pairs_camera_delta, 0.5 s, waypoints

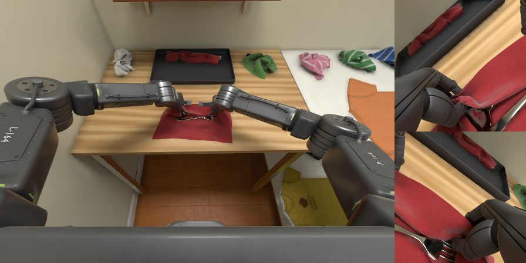R 72 -82 731, -10 57 81, 8 -81 58, 0, tips 13 38 102, 17 49 105, 3 49 104, -11 46 102, -23 47 92. L -72 -95 738, 10 59 80, -7 81 -58, 0, tips 16 -42 100, 20 -51 106, 3 -44 103, -10 -43 102, -23 -44 92. Base. Head 0 57. Camera 1436, 0 -54 -84

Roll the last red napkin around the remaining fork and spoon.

R: position x=+0 y=-9 z=-4 rotation rx=-3.9 ry=-0.8 rz=-0.1 thumb thumb_x=+1 thumb_y=+4 thumb_z=-2 index index_x=+0 index_y=-5 index_z=-1 middle middle_x=+0 middle_y=-1 middle_z=+0 ring ring_x=+0 ring_y=+0 ring_z=+0 little little_x=-1 little_y=+1 little_z=+0 | L: position x=+0 y=-8 z=-6 rotation rx=-3.8 ry=-0.3 rz=-0.4 thumb thumb_x=+1 thumb_y=-16 thumb_z=-9 index index_x=-4 index_y=+16 index_z=-7 middle middle_x=+0 middle_y=+4 middle_z=-2 ring ring_x=+0 ring_y=+0 ring_z=+0 little little_x=+0 little_y=+0 little_z=+0 | base forward=+0 left=+0 turn_left=+0.0 | head pan=-0.6 tilt=-0.3
